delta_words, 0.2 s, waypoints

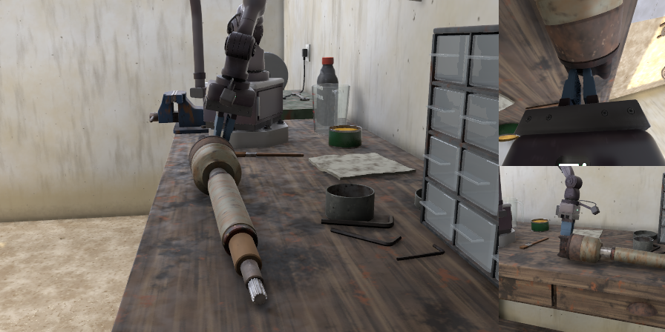R -61 189 1010, -24 97 5, -96 -23 -16, 9. Camera 1169, -1 25 97, 100 2 0

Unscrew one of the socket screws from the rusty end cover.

R right 3 down 5 away 2 tipnear 3 ccw 2 tipleft 25 close 9
